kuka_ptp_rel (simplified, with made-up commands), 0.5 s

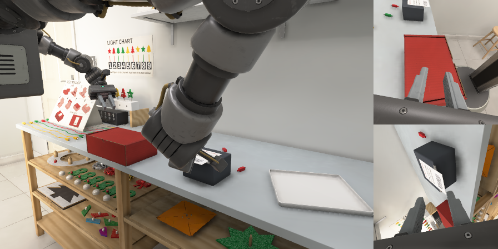R joints 58 88 -131 131 43 -13 -24, 376 -398 932, 83 33 -45, -50 6 -87, 39. L joints 92 30 -121 75 -24 57 -134, 559 124 986, -33 -76 -57, -92 40 0, 28. Torso joints 787. Base. Camera -158 -707 1149, 83 51 -22, 52 -85 1

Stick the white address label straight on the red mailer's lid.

R: PTP_REL {A1 -21.77, A2 -17.87, A3 16.45, A4 -14.48, A5 17.62, A6 3.15, A7 -8.70}
R: GRIP(24.7)
